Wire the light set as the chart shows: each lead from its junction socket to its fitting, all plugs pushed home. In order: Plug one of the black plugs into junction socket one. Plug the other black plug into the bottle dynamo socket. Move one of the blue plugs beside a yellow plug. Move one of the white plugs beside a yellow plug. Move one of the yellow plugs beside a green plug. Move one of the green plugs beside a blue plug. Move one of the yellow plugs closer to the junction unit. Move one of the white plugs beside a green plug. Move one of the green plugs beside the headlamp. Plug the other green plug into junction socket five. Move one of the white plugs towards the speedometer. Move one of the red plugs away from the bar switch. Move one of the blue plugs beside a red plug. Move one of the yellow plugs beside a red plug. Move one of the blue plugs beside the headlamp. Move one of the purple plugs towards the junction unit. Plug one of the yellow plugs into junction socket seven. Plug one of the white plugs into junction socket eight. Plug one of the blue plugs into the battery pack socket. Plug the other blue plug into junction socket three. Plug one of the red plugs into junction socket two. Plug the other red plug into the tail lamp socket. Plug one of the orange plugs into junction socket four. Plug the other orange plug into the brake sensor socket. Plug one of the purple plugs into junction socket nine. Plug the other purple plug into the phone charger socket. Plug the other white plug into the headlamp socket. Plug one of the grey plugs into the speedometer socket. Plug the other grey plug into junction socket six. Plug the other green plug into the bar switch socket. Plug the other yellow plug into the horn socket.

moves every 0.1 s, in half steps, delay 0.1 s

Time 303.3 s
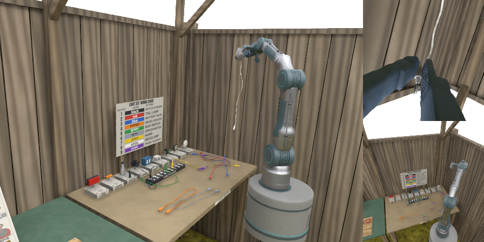C513 R607493748475526593403500474010e639522606

hold
hold
hold
hold
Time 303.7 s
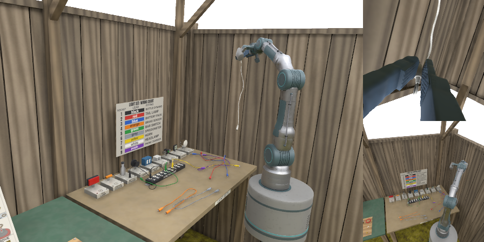C513 R607493748475526593403500474010e639522606

hold
hold
hold
hold
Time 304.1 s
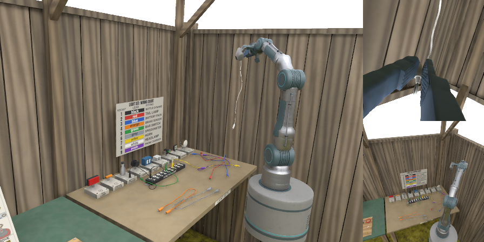C513 R607493748475526593403500474010e639522606

hold
hold
hold
hold
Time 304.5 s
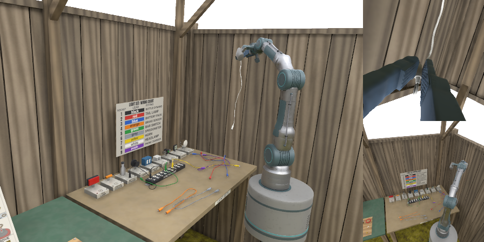C513 R607493748475526593403500474010e639522606

hold
hold
hold
hold
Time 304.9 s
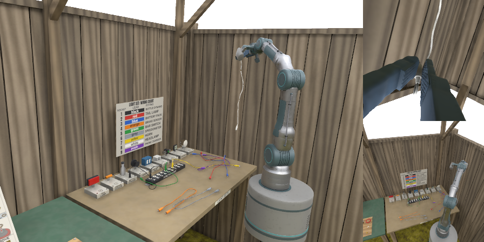C513 R607493748475526593403500474010e639522606

hold
hold
hold
hold
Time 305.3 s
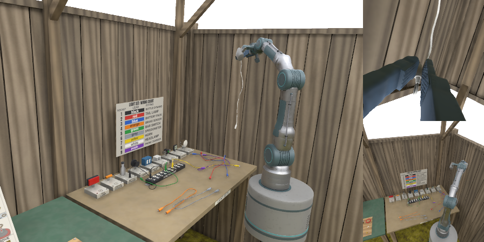C513 R607493748475526593403500474010e639522606

hold
hold
hold
hold
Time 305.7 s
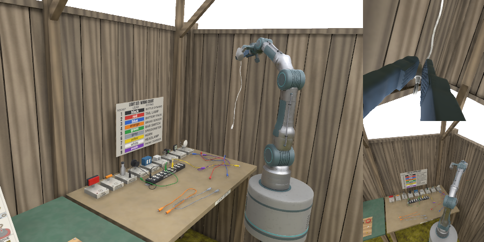C513 R607493748475526593403500474010e639522606

hold
hold
hold
hold
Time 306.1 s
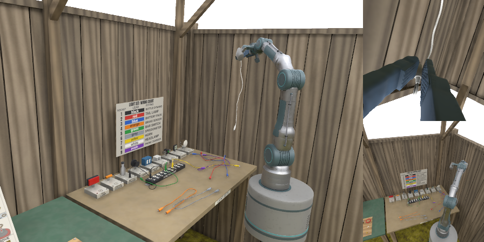C513 R607493748475526593403500474010e639522606

hold
hold
hold
hold
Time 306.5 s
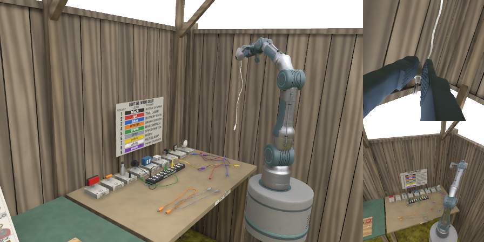C513 R607493748475526593403500474010e639522606

hold
hold
hold
hold
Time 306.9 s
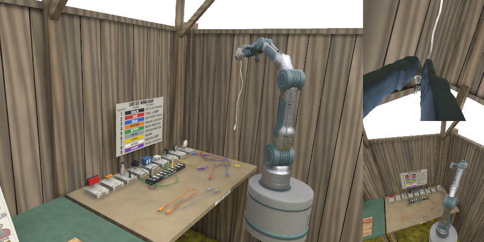C513 R607493748475526593403500474010e639522606

hold
hold
hold
hold
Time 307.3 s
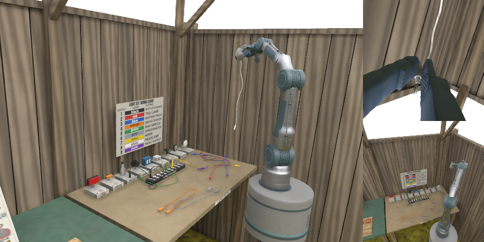C513 R607493748475526593403500474010e639522606

hold
hold
hold
hold
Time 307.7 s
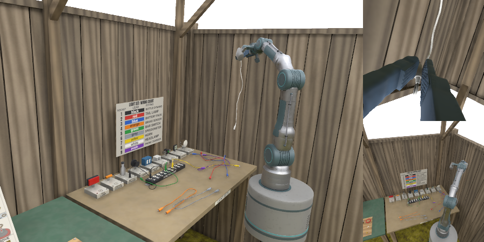C513 R607493748475526593403500474010e639522606

R485500477500496500500
R466502458500492500500
R448504435501486498500
R435508424499482498500
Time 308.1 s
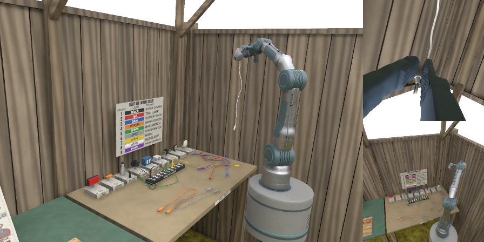C513 R602494743472526592404500471010e639522603

R428512419496480499500
R425512416496478499500
R425512415499478497500
R425512415498478499500
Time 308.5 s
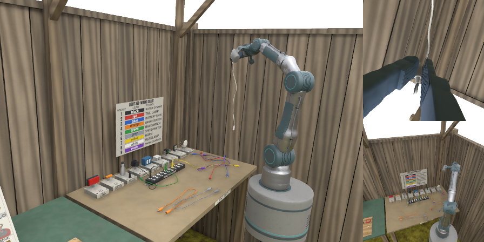C513 R587496726460527587409502458010e644523594

R425512414498478499500
R426512415497476498500
R425512415497476498500
R424512416497478498500
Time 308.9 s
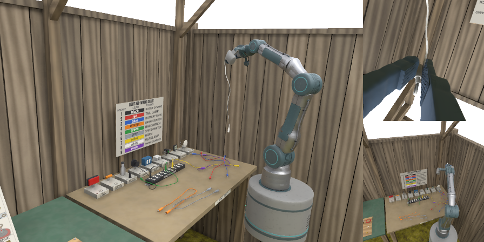C513 R571499709447529580417502445010e652525588

R423512415498478499500
R424510415498478499500
R425512416498478499500
R424512414497476497500
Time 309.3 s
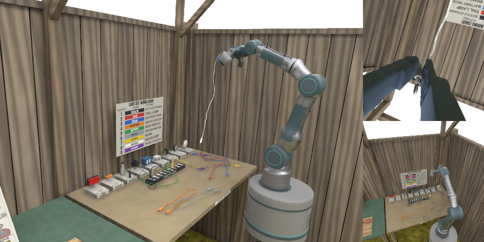C513 R555502692437530572426503433010e659526590

R424512415497476497500
R425512414499478499500
R425512414499478498500
R425512414499478498500
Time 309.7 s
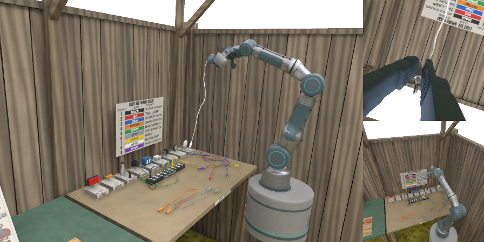C513 R539505674427532561436503423010e662525596

R425512413499476498500
R424512414499476498500
R427512414497478499500
R425512414497478499500
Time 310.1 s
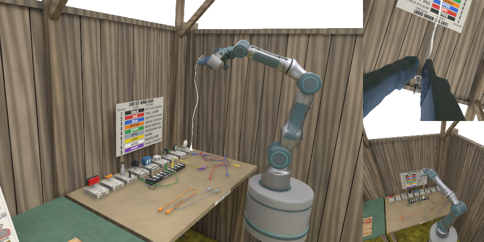C513 R524508657420534549449503414010e660524603

R427512414499478498500
R427512413499478498500
R427512414497478499500
R427512415497478499500
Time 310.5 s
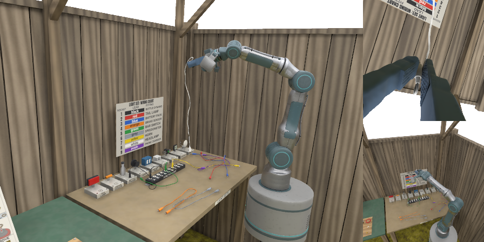C513 R508511639414535536462503408010e653523608

R427512416497478499500
R428512414499478498500
R430510414499478498500
R431510416498478499500
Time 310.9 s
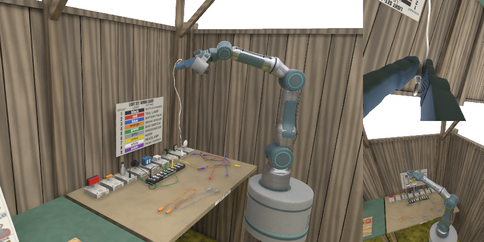C513 R492514621410537523476503403010e641522609

R430512416498478498500
R430512418498478500500
R431510418498478500500
R433510418498478500500
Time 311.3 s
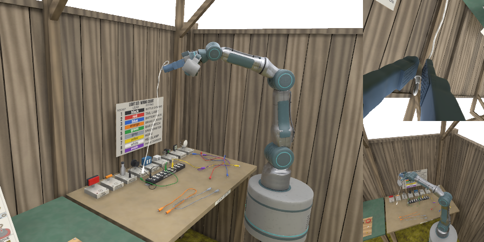C513 R477517604408539509491502400010e627522608

R432510417498480500500
R433512419498480500500
R437510423498480500500
R443508431498482500500
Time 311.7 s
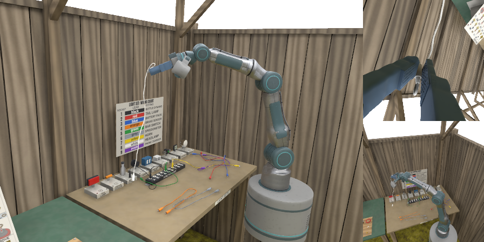C513 R462520586409540495506501400010e611525605

R460504448500486500500
R475502469500490500500
R494496487
hold
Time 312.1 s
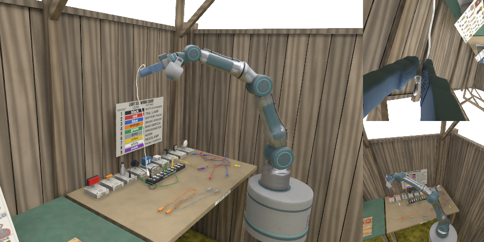C513 R453521576410541486515500401010e599530602

hold
R504498501
hold
hold
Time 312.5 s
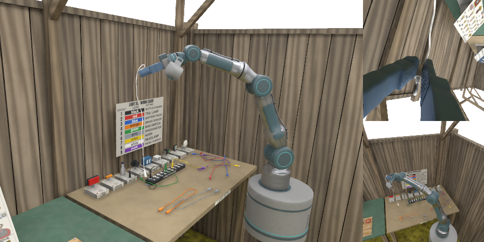C513 R453521576410541486515500401010e598530601

R506496503
R507496505
hold
R504496503
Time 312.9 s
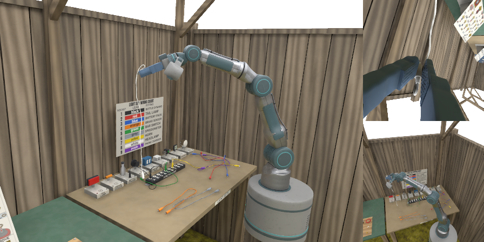C513 R453521576410541486515500401010e599530602

hold
hold
hold
hold
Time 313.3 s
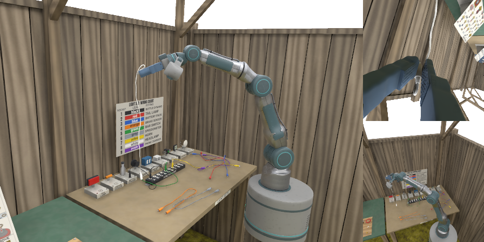C513 R453521576410541486515500401010e598530602

hold
hold
hold
hold
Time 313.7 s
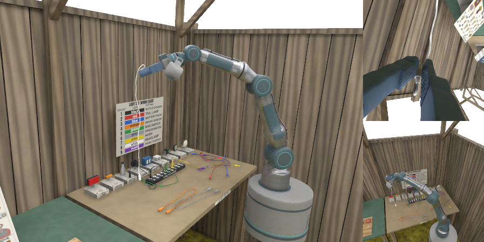C513 R453521576410541486515500401010e599530602

hold
hold
hold
hold
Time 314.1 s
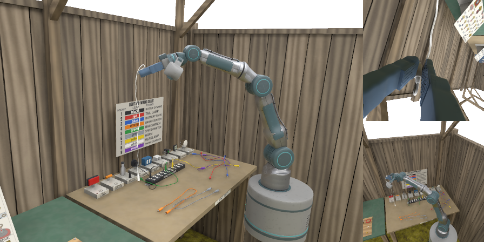C513 R453521576410541486515500401010e598530602

hold
hold
hold
hold
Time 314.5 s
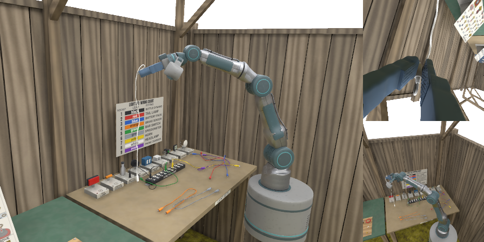C513 R453521576410541486515500401010e599530602

hold
hold
hold
hold
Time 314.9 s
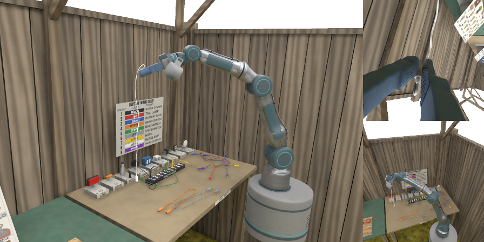C513 R453521576410541486515500401010e599530602

hold
hold
hold
hold
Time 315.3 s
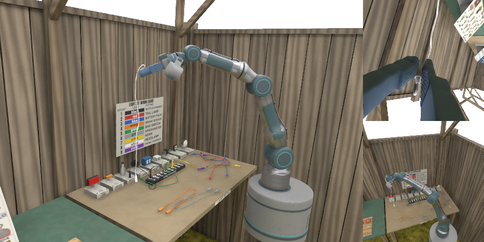C513 R453521576410541486515500401010e599530602

hold
hold
hold
hold
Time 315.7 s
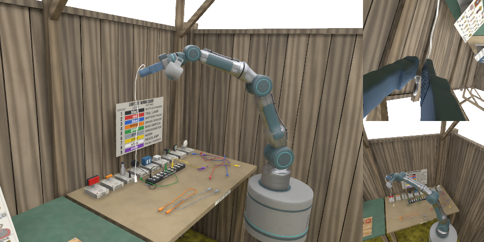C513 R453521576410541486515500401010e599530602

hold
hold
hold
hold
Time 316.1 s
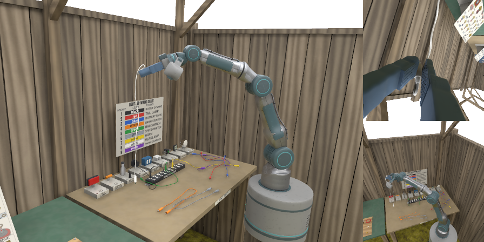C513 R453521576410541486515500401010e599530602

hold
hold
hold
hold
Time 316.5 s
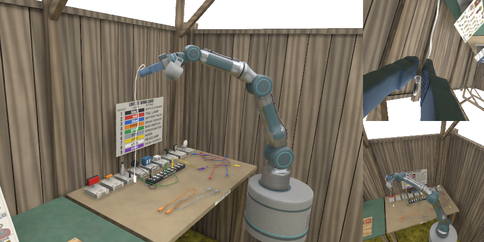C513 R453521576410541486515500401010e599530602

hold
hold
hold
hold
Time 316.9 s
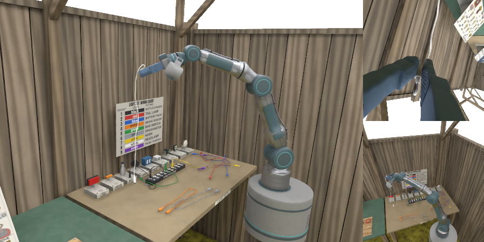C513 R453521576410541486515500401010e599530602

R516520501498502498500
R527546498499504496500
R541572496497506493500
R547588496497508492500
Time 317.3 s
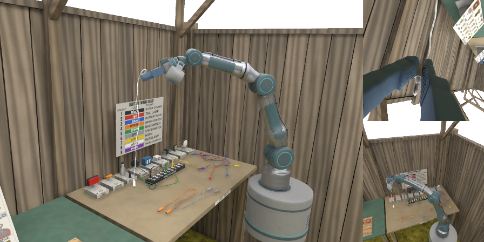C513 R456528576410542488513499401010e602528602

R552596504497510490500
R553596515495510487500
R553590534495510488500
R555584549497510488500
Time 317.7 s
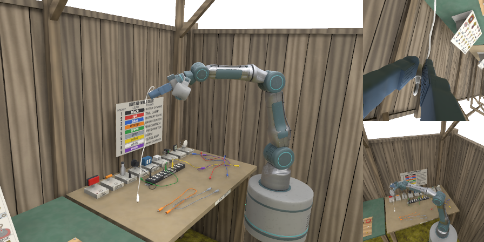C513 R466549578413548492506495400010e614525604

R556580558496510488500
R557580563496510488500
R557580564496510488500
R556578563498510488500
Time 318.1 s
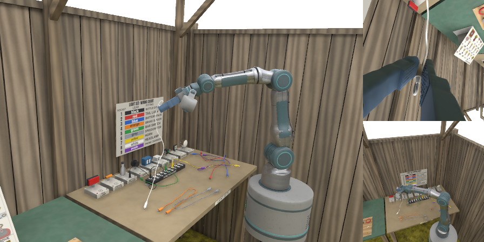C513 R477566590416555497498492400010e624522607

R555578561497510488500
R556580562497510488500
R555580564497512488500
R557578563497512488500
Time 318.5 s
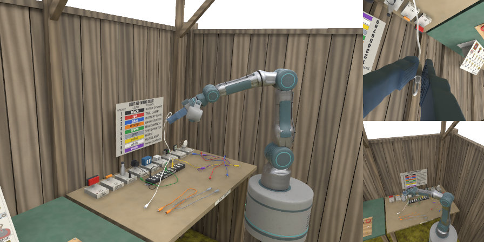C513 R488584603421561501491490401010e631522609

R556578562497510488500
R556578563496510488500
R553578564496510488500
R553578566496512489500
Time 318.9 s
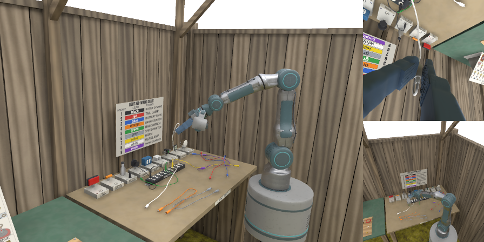C513 R499601616426567505483488402010e635522609

R543572573498512488500
R531568581497510488500
R516562591497510488500
R507560597497510488500
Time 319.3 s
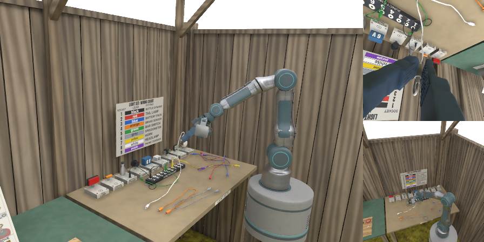C513 R507617631432573508475487404010e632522610

R506558600497512488500
R505558601498512488500
R505558599499510490500
R504558598499510490500
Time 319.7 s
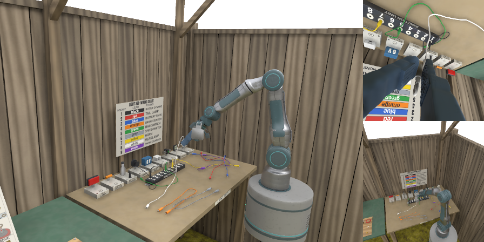C513 R507629652439579510467486407010e620523616

R504556599497512491500
R503556597498512488500
R503558596497510488500
R503558597498510490500
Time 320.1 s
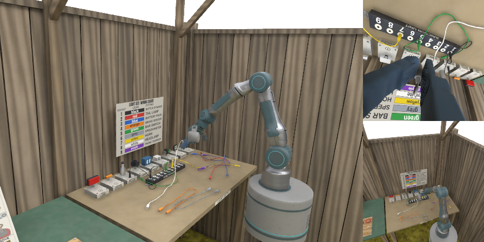C513 R507642673446584512459487410010e608528626

R501558594498510490500
R496558590498510490500
R484562577497510490500
R471568562497510490500
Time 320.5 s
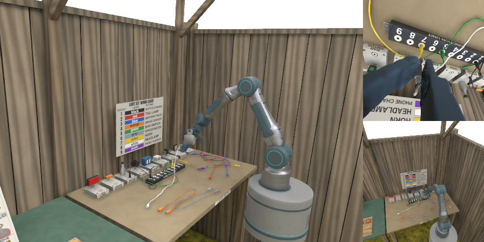C513 R506655693454588513452487413010e596535639

R466570543500510491500
R469568527501508493500
R479558512500506496500
R490548503498506497500
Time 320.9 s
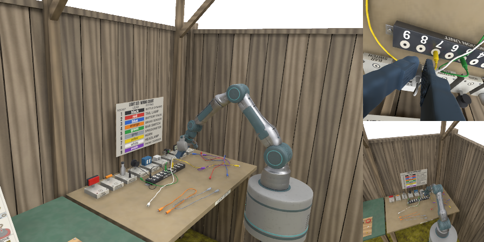C513 R500670702461591514446490417010e584547649

R497532499
R500518500501502497500
R500508500
hold
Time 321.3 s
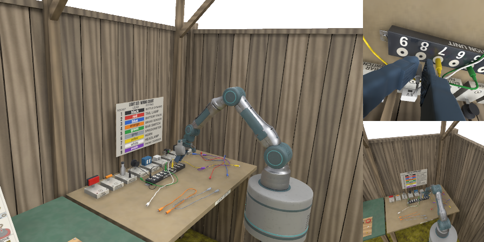C513 R499677703463592515443490418010e579552652

hold
hold
hold
hold
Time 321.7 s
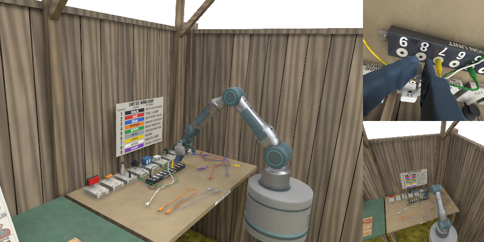C513 R499677703463592515443490418010e579552652

R501496497
R499496496
hold
hold
